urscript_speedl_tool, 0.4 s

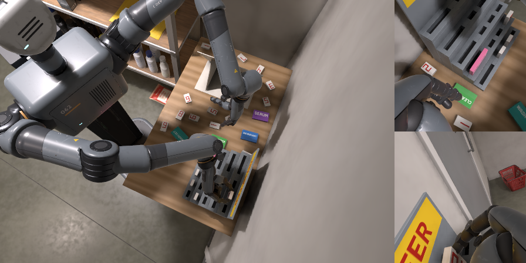R 114 922 56, 77 52 -37, -52 18 -84, 12, tips 14 27 123, 25 66 125, 6 45 64, -14 43 56. L 91 911 383, -59 74 31, -44 -62 65, 96, tips 17 13 122, 29 -106 123, 6 -107 125, -18 -107 121. Base. Camera 1145, 0 95 31, 100 0 0

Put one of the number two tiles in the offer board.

speedl(in_tool([0.000, -0.002, 0.003, 0.00, 0.00, 0.00]), a=5) # right
rq_move(255) # right
set_thumb([0.000, -0.027, 0.007]) # right
set_index([0.002, 0.027, 0.008]) # right
set_middle([0.000, 0.000, -0.003]) # right
set_ring([0.000, 0.000, 0.000]) # right
speedl(in_tool([0.000, 0.000, 0.000, 0.00, 0.00, 0.00]), a=5) # left
rq_move(0) # left
set_thumb([0.000, 0.000, 0.000]) # left
set_index([0.000, 0.000, 0.000]) # left
set_middle([0.000, 0.000, 0.000]) # left
set_ring([0.000, 0.000, 0.000]) # left
set_base([0.000, 0.000, 0.000])
